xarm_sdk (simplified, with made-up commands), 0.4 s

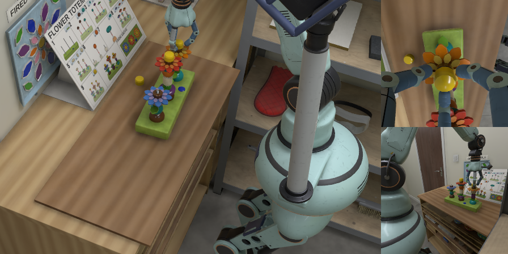R 437 -103 202, -1 0 -100, -91 41 1, 38, tips 0 -28 146, 23 13 147, -23 13 146. Base. Camera -184 1170 1378, 26 -62 -74, -88 -47 8
arm.set_servo_cartesian([436.6, -103.1, 202.3, 179.5, -0.3, -114.1])
arm.set_gripper_position(227)
arm.move_thumb(0.0, -27.6, 146.4)
arm.move_index(22.9, 13.3, 146.6)
arm.move_middle(-23.3, 13.5, 146.3)
base.move(0.0, 0.0, 0.0)

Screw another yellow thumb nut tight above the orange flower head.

arm.set_servo_cartesian([436.3, -103.1, 202.3, 179.6, -0.2, -117.2])
arm.set_gripper_position(91)
arm.move_thumb(0.0, -15.0, 146.4)
arm.move_index(12.6, 7.1, 146.6)
arm.move_middle(-13.0, 7.3, 146.4)
